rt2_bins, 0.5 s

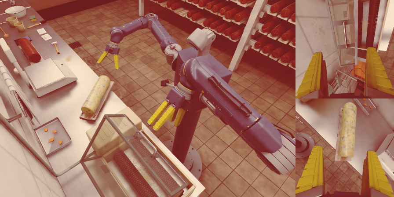R 438 -493 199, 50 33 -80, 77 -60 23, 110. L 430 309 490, 54 13 -83, -81 -19 -56, 110. Camera 663 657 1102, -29 -60 -74, -90 43 0

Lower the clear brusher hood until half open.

1 128 128 128 128 128 128 0 128 128 128 128 128 128 0
